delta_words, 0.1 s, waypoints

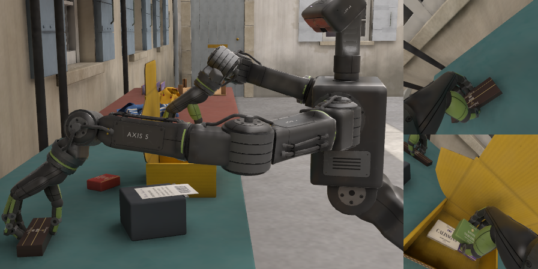R -53 269 1386, -1 100 0, -100 -1 2, 46, tips 15 14 125, 21 74 126, 4 74 125, -13 74 122, -28 90 109. L -318 366 1007, 0 100 0, 100 0 7, 41, tips 15 -18 124, 21 -74 126, 4 -74 125, -13 -73 122, -28 -90 109. Base. Camera 390, 0 18 98, 100 1 0

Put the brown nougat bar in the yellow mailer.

R down 1 ccw 1 close 15t500512499i500492499m500497500r500498499l500500500 L left 1 up 1 tipaway 0 close 15t500489498i500508499m500504499r500502500l500500500 B500500500
